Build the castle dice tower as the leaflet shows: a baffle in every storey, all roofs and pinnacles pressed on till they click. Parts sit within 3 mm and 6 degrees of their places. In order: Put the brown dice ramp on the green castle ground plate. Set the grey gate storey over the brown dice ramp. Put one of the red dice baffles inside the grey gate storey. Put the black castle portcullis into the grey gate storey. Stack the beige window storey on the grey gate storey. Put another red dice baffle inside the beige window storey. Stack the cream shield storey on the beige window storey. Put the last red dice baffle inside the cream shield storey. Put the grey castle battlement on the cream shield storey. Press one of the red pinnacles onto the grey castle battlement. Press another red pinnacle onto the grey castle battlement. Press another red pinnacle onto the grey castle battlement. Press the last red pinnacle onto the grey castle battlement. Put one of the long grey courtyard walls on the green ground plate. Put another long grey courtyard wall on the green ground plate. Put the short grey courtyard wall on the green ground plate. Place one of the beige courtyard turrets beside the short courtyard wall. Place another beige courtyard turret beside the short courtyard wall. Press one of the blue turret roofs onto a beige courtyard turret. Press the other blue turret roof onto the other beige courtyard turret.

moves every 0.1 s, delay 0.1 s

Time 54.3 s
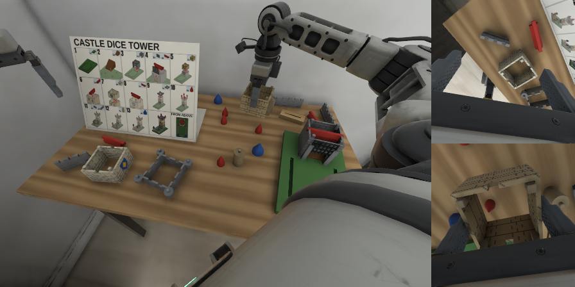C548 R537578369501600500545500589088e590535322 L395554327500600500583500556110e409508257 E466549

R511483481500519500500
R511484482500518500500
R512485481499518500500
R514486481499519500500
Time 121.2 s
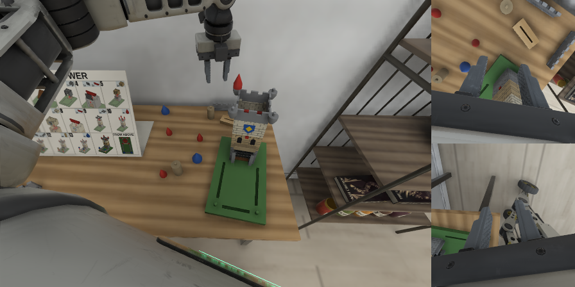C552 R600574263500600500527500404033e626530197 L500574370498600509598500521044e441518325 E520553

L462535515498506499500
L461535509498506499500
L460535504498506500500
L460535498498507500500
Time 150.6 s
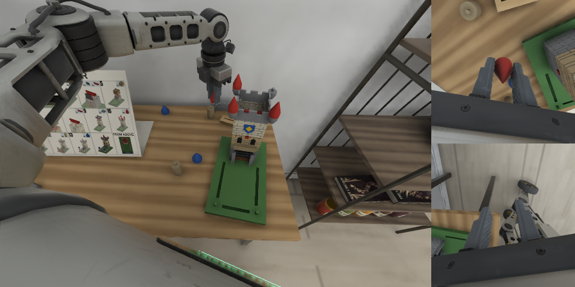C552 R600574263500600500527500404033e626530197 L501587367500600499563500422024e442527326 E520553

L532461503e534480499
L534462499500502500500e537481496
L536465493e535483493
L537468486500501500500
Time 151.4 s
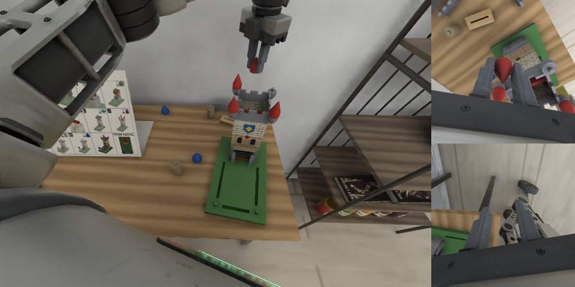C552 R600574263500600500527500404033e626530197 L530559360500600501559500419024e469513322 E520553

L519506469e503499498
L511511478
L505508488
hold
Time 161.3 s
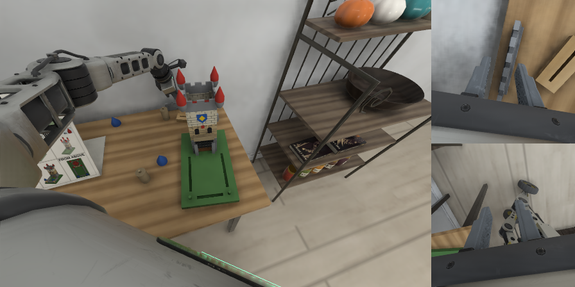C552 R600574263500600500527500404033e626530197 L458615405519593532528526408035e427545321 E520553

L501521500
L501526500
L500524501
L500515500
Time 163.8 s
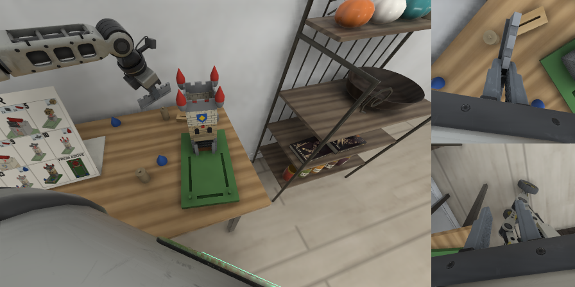C552 R600574263500600500527500404033e626530197 L448588369507594533578515439008e392529300 E520553

L509507449498483496500
L512511451498483496500
L516516453499483497500
L519519455499482497500
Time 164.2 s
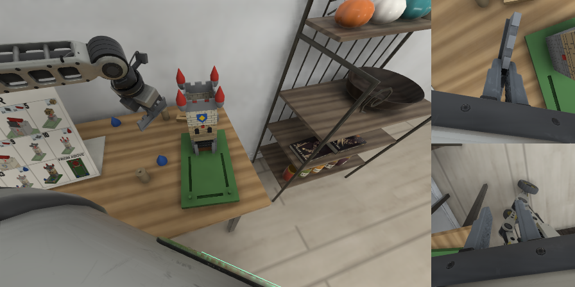C552 R600574263500600500527500404033e626530197 L451591347504594533591510461008e387530293 E520553

L522521458499482496500e511505514
L524523461500483496500
L526525464500483497500
L527528466500483497500
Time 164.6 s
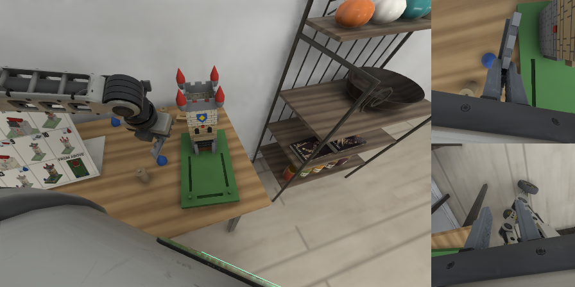C552 R600574263500600500527500404033e626530197 L460600328500594533599505486008e391532298 E520553

L528529470500483496500
L528529473500485496500
L522526480500491498500
L516520487
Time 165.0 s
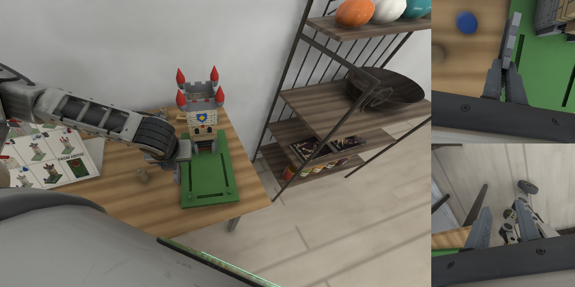C552 R600574263500600500527500404033e626530197 L472612315496595532600500510008e405543310 E520553

L508511494500499500500
hold
hold
L500500500
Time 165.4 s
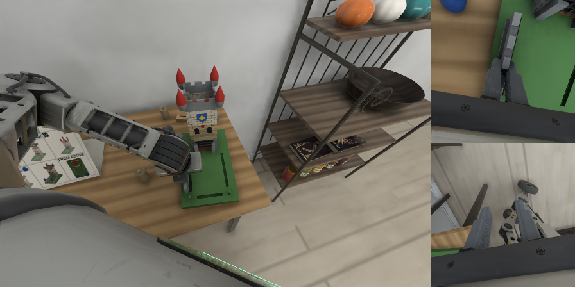C552 R600574263500600500527500404033e626530197 L476618311496594532599500513008e411549312 E520553

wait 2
L503502507
L507503512501500500500
L506503509
L502503504e503498502
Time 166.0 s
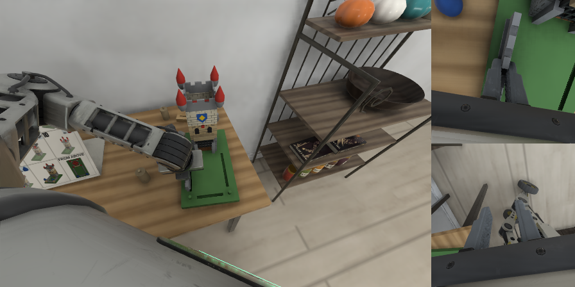C552 R600574263500600500527500404033e626530197 L478619314495594533599500513008e412549313 E520553

L500504500
L500505500
L501504500
hold
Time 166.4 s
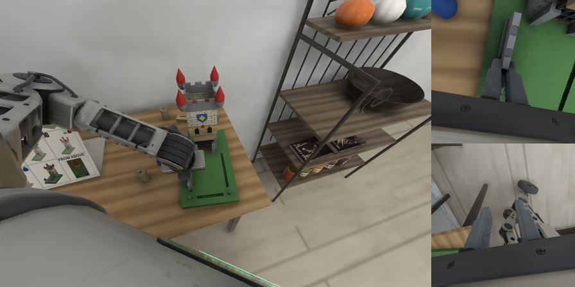C552 R600574263500600500527500404033e626530197 L478620315496594533599500513008e413549313 E520553

L502502500
hold
hold
L500501500
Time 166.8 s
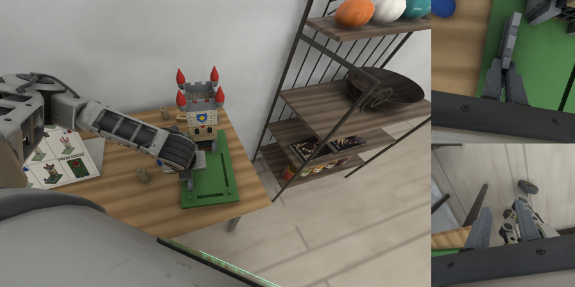C552 R600574263500600500527500404033e626530197 L479621315496594533599500513008e414550314 E520553

L500501499
L499501498
L499501498
L499501499499500500500
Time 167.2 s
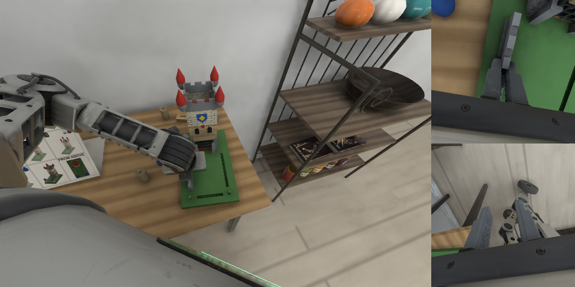C552 R600574263500600500527500404033e626530197 L479622315496594533599500513008e414550313 E520553

L500502500497500500500
L500504500496500500500
L500505500497500499500
L499504501498499499500
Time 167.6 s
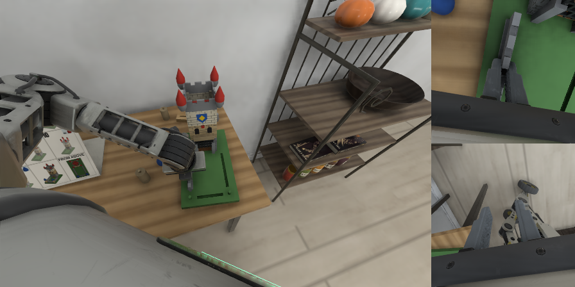C552 R600574263500600500527500404033e626530197 L479623314496595530599500513008e413550313 E520553

hold
L500502500
hold
hold
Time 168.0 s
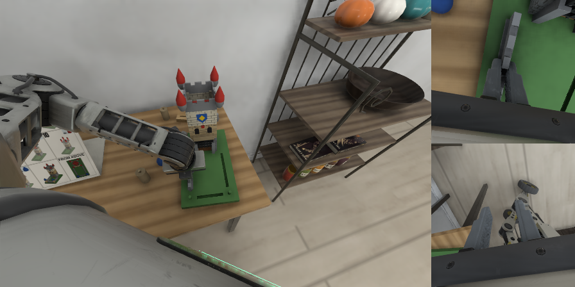C552 R600574263500600500527500404033e626530197 L479623315497596528599499514008e413550313 E520553

L499502500500500500510
hold
hold
hold
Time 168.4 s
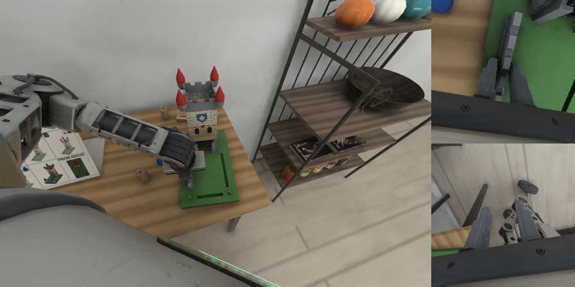C552 R600574263500600500527500404033e626530197 L478624315497596528599500514018e413550313 E520553

L500494500
L500483500
L501472498498500500500
L503464496494500499500
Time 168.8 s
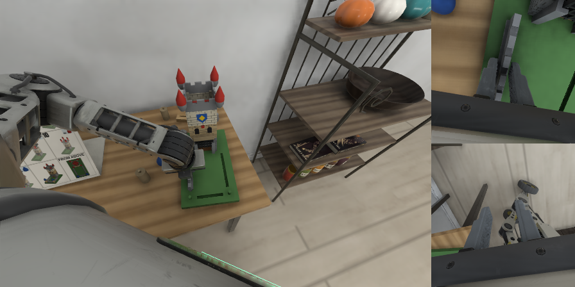C552 R600574263500600500527500404033e626530197 L478621315497596528599500514018e412549313 E520553

L505462491489500499500e496479504
L507463486485500498500e499479504
L509472484485500498500
L508486485488500498500
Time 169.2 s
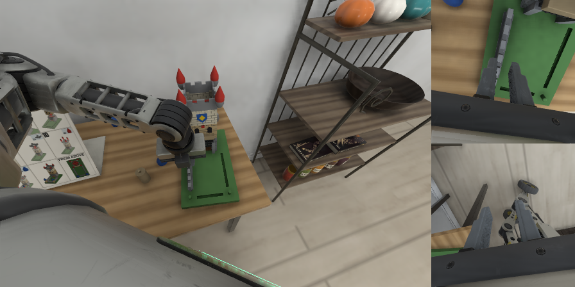C552 R600574263500600500527500404033e626530197 L480605311499599514599499514018e410540314 E520553

L506496490492500499500
L503500495
L501501499499500500500
hold
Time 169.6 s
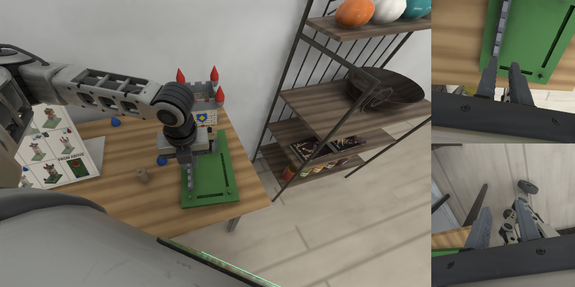C552 R600574263500600500527500404033e626530197 L483601306500600501599499514018e411539315 E520553

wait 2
B500500501
B501500506
B501500515
B502500526
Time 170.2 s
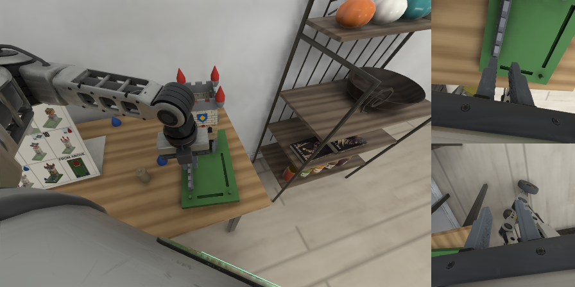C552 R600574263500600500527500404033e626530197 L483601306500600501599499514018e411539315 E520553

R499500501 L499500500 B502500537
B503500547
B504500555
B505500563
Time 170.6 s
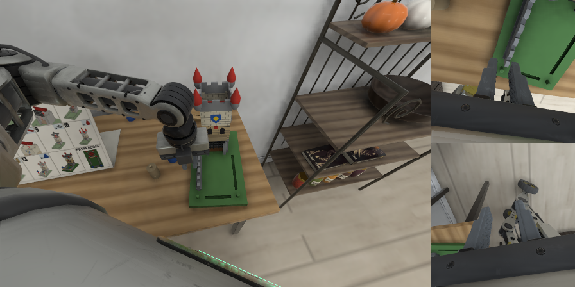C552 R600574264500600500527500404033e626530197 L483601306500600501599499514018e411539315 E520553

L500500500 B505501569
B505501574
L499500500 B505500577
R500500501 B505500579
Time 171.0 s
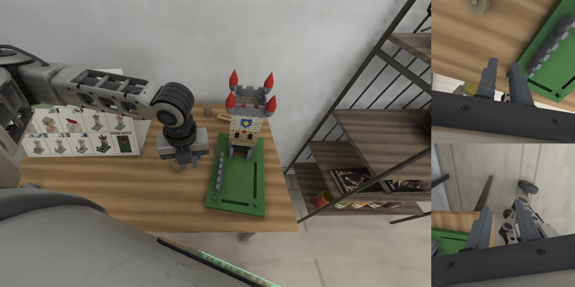C552 R600574264500600500527500404033e626530197 L483601306500600501599499514018e411539315 E520553

B505500579
B505501577
B505501574
B505500570
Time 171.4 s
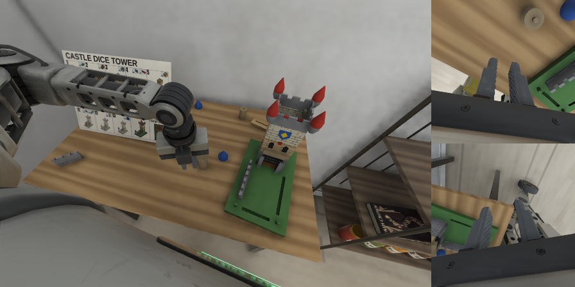C552 R600574264500600500527500404033e626531198 L482601306500600501599499514018e411539315 E520553

R500500499 B504500564
B504500557
B503500548
B503500539
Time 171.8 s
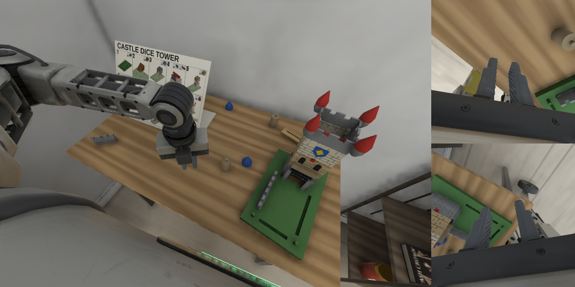C552 R600574264500600500527500404033e626531198 L482601306501600501599499514018e411539315 E520553

B502500529
L501500500 B501500518
R500500499
hold
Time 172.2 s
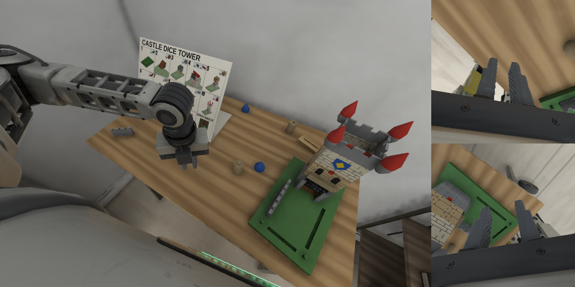C552 R600574264500600500527500404033e626531197 L483601306501600501599499514018e411539315 E520553

R501500499
hold
hold
hold
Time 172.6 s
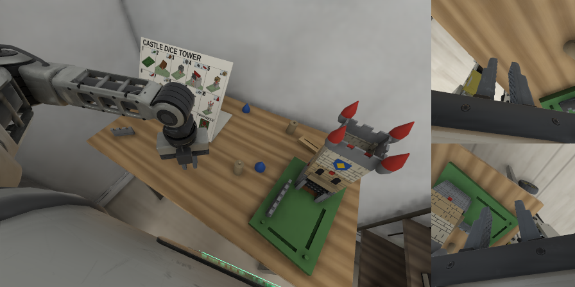C552 R600574263500600500527500404033e626530197 L483601306500600501599499514018e411539315 E520553

R510501503500498500493
R521503508500496499500
R530509514501493499500
R535515520501489498500
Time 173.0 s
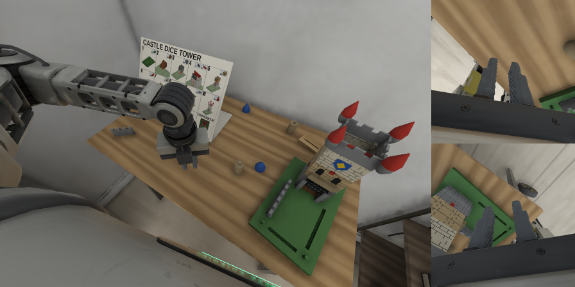C552 R606575266501600500531500405026e626530197 L483601306500600501599499514018e411539315 E520553

R536520525501487497500
R534523529501487497500
R530526533501487497500
R524527536502486498500
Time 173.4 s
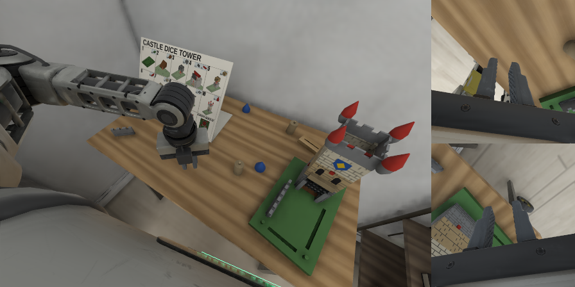C552 R621584277504600502548500412026e627536203 L483601306500600501599499514018e411539315 E520553

R517528539502486498500
R511529541502486497500
R504529542502486497500
R498528543503486497500
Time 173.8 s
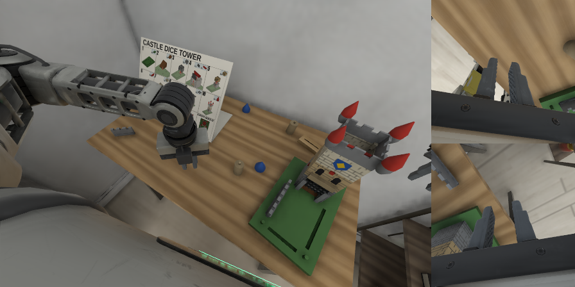C552 R628596293506600504565500424026e626546217 L483601306500600501599499514018e411539315 E520553

R492528542503486498500
R487528542503487498500
R483527540503487498500
R480525536503488498500
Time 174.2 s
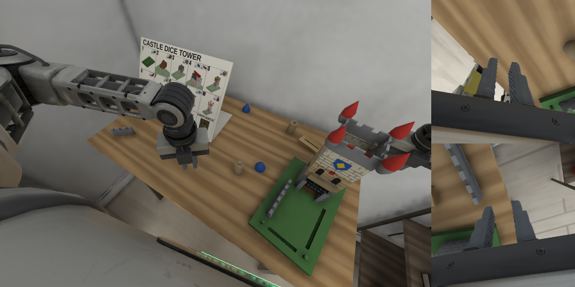C552 R624609311507599509579500439026e621554232 L483601306500600501599499514018e411539315 E520553

R483522527502492499500
R487518518502496499500
R493510509
R497503503
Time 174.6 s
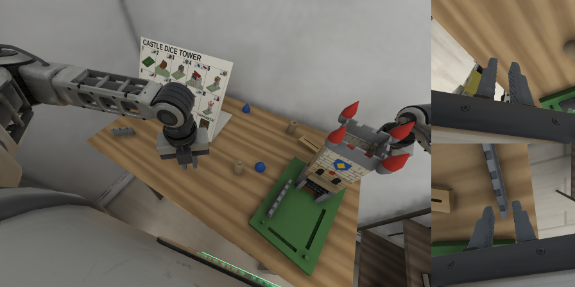C552 R618618321507599512585500448026e615559242 L483601306500600501599499514018e411539315 E520553

R499500501500500500500
hold
R500500500
hold
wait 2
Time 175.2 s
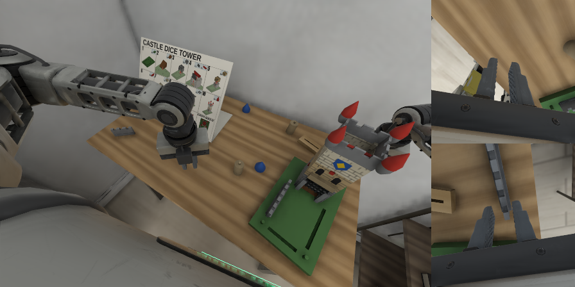C552 R618618322508599512585500448026e614560243 L483601306500600501599499514018e411539315 E520553

R500508498
R500517497
R500521498
R500519500
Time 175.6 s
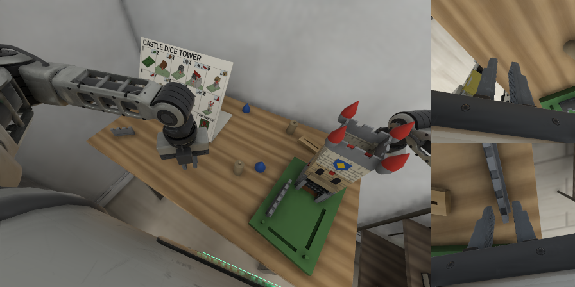C552 R618622321507599512585500448026e614561243 L483601306500600501599499514018e411539315 E520553

R499511500
R499503500
R500500500
R500500500500499500474
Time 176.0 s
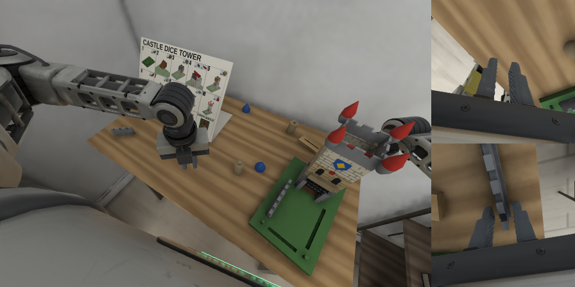C552 R618626321508599512585500448026e613563243 L483601306500600501599499514018e411539315 E520553

hold
hold
hold
R501498500
R503490498
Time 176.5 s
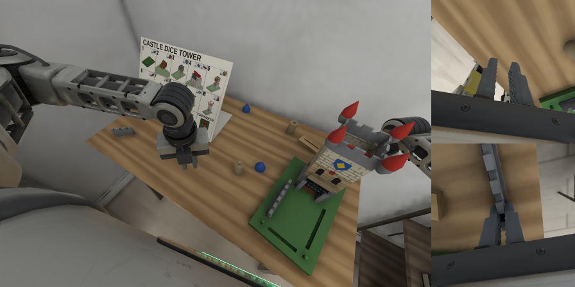C552 R618627321507599512586500448008e613562243 L483601306500600501599499514018e411539315 E520553

R506481493
R513478479499501501500
R521479465498501502500
R521480456497500502500
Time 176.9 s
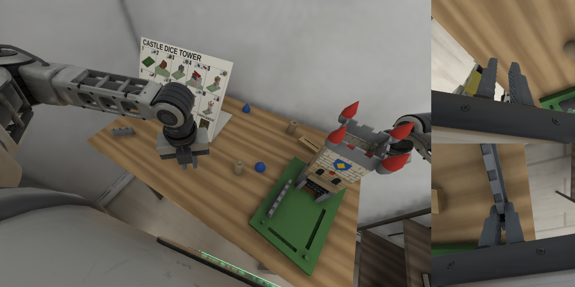C552 R621620317507599511585500448008e617560238 L483601306500600501599499514018e411539315 E520553

R516481453497500502500
R509481451497500502500
R502480450497500502500
R492480451497500502500
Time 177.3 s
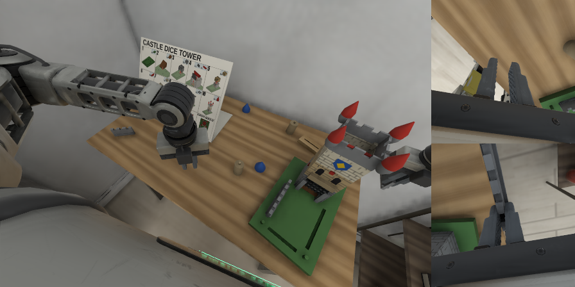C552 R628611297505600508585500448008e624552220 L483601306500600501599499514018e411539315 E520553

R482481453497500502500
R473483457497500502500
R466485461497500502500
R460489467497500502500
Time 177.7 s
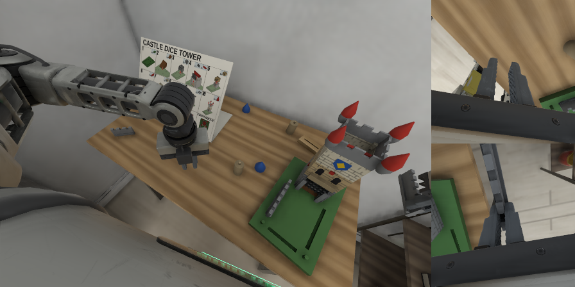C552 R621603277502600504585500448008e626540203 L483601306500600501599499514018e411539315 E520553

R457493473497500502500
R463499482
R473504489499500501500
R485504495
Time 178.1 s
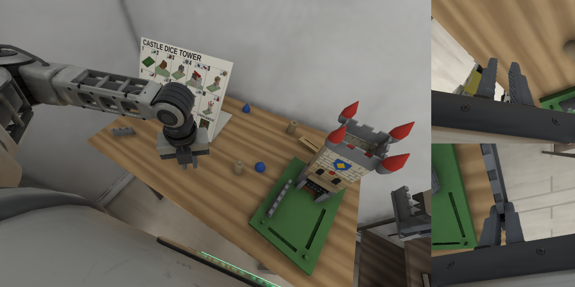C552 R604600265501600501585500448008e626534197 L483601306500600501599499514018e411539315 E520553

hold
hold
hold
B500500497
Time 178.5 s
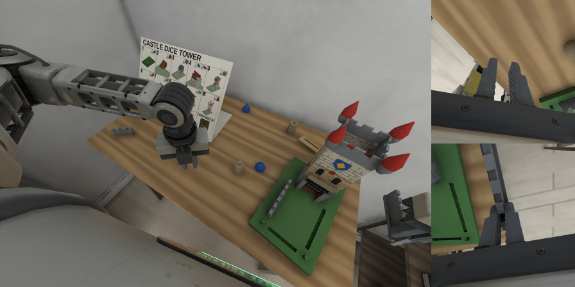C552 R600601263500600500585500448008e626534197 L483601306500600501599499514018e411539315 E520553

B499500487
B497500473
R501500499 B496500459
B495500448
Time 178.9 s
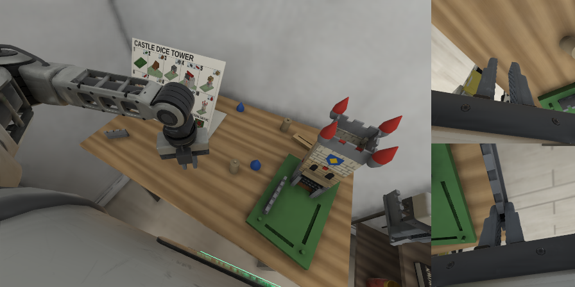C552 R600601263500600500585500448008e626534199 L483601306500600501599499514018e410539314 E520553

R500500499 L501500500 B495500439
B494501432
B493501427
B493500425
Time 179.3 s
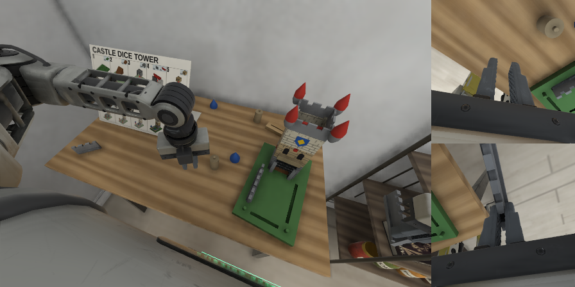C552 R600601263500600500585500448008e627534200 L483601306500600501599500514018e409539313 E520553

B494500427
B494501432
B494501439
B495500448
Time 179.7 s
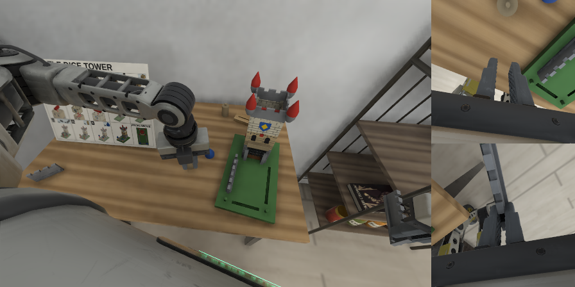C552 R600601263500600500585500448008e627534200 L483601306500600501599500514018e409539313 E520553

B497500460
B498500473
B499500487
R499499501 L499500500
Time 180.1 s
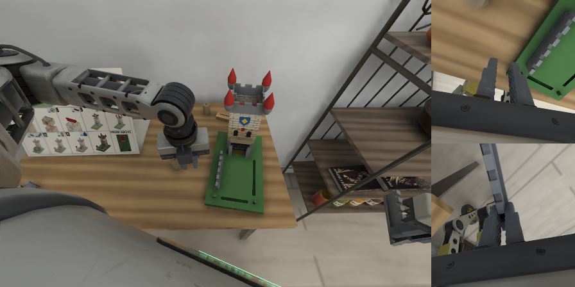C552 R600601263500600500585500448008e626534197 L483601306500600501599500514018e411539315 E520553

L499500500
R500500501
hold
hold
R496489502500499500500 L489498502500501500508
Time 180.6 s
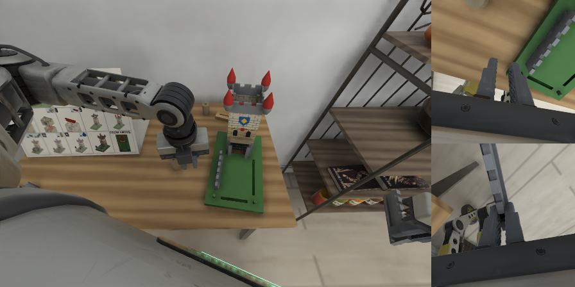C552 R600601263500600500585500448008e626534197 L483601306500600501599499514018e411539315 E520553

R490478505501498499500 L475497505500502500500
R479470510502496499500 L461498506500506500500
R470467515502494499500 L452501506500510500500
R465467518503493498500 L447503505500512500500
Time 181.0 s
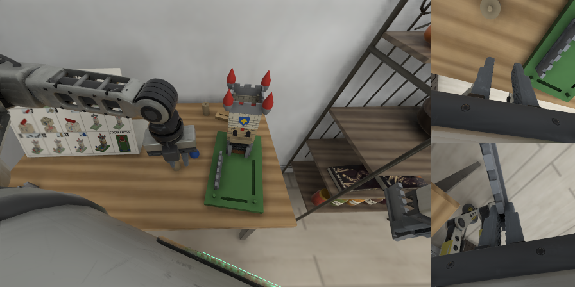C552 R596593266501600502587500451008e626536200 L473600308500600501600499509026e401537308 E520553

R462469519503492498500 L446503505500512500500
R460471520503492499500e496511558 L446504503500512500500
R459472520503493499500e495497559 L445505502499512501500
R459473520504493499500e492484558 L445505501499512501500
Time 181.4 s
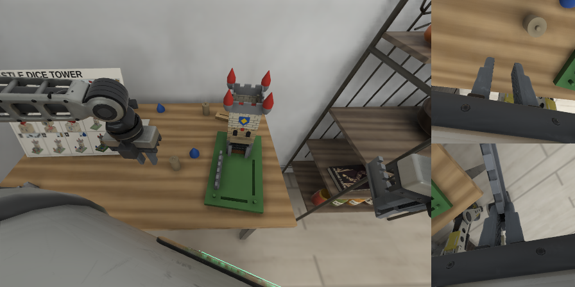C552 R580579274503600506592500461008e626545220 L450602310501600501600499492026e383531286 E520553

R458474521504492499500e488475557 L445505500500512500500
R458474521503492499500e483468555 L445505499500512500500
R457475521503493500500e480462549 L446505498500512501500e494487459
R457476522504493500500e477457542 L446506497500512501500e497490463
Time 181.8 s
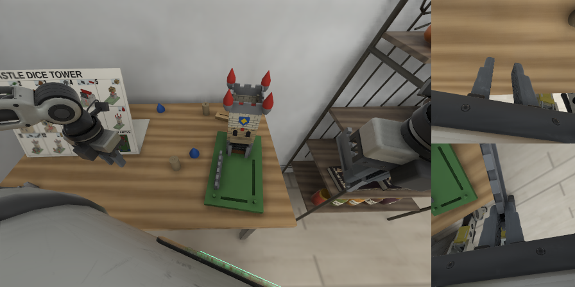C552 R561568283504599512596499472008e621535246 L426604310501600500597499474026e376524264 E520553

R456477522504493500500e473456538 L446506497500512500500e500492468
R455479522504493500500e468466536 L445506495500513500500e501492472
R457486521503494500500e466481533 L446506494500513501500e501493478
R470509515502496500500 L446506493500512501500e502495482
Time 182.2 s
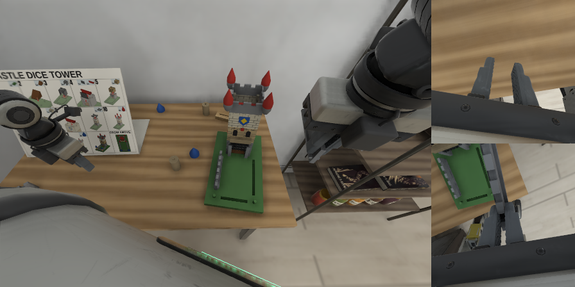C552 R542558292504598517598500482008e608518263 L402606309501600500590499457026e375520249 E520553

R484533508 L447507492500512500500e502496487
R495547503 L447507491500512500500e501500489
R499552500 L447507490500513501500
R500553499 L447508489500513501500
